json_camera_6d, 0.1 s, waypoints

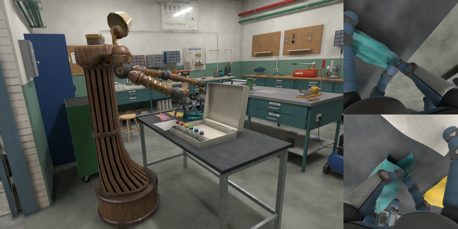R 143 0 2043, 5 97 25, -26 -23 94, 0, tips 0 -1 177, 115 0 177, 0 19 174, -116 0 177. L 322 -40 2156, 5 96 26, -29 -23 93, 0, tips 0 -8 175, 116 0 177, 0 -26 175, -124 0 174. Base. Camera 590, -5 -97 -26
{"right": {"position": [0.143, 0.000, 2.043], "rotation": [-0.965, 0.111, -0.238, -0.258, -0.231, 0.938], "gripper": 0.000, "thumb": [0.000, -0.001, 0.177], "index": [0.115, 0.000, 0.177], "middle": [0.000, 0.019, 0.174], "ring": [-0.116, 0.000, 0.177]}, "left": {"position": [0.322, -0.040, 2.156], "rotation": [-0.955, 0.126, -0.269, -0.292, -0.233, 0.928], "gripper": 0.000, "thumb": [0.000, -0.008, 0.175], "index": [0.116, 0.000, 0.177], "middle": [0.000, -0.026, 0.175], "ring": [-0.124, 0.000, 0.174]}, "base": [0.000, 0.000, 0.000]}

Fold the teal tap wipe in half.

{"right": {"position": [0.136, 0.005, 2.060], "rotation": [-0.965, 0.116, -0.234, -0.255, -0.234, 0.938], "gripper": 0.000, "thumb": [0.000, 0.016, 0.165], "index": [0.116, 0.000, 0.177], "middle": [0.000, 0.000, 0.163], "ring": [-0.117, 0.000, 0.176]}, "left": {"position": [0.314, -0.036, 2.172], "rotation": [-0.952, 0.128, -0.277, -0.300, -0.231, 0.925], "gripper": 0.000, "thumb": [0.000, -0.019, 0.167], "index": [0.117, 0.000, 0.176], "middle": [0.000, -0.007, 0.164], "ring": [-0.129, 0.000, 0.171]}, "base": [0.000, 0.001, 0.000]}
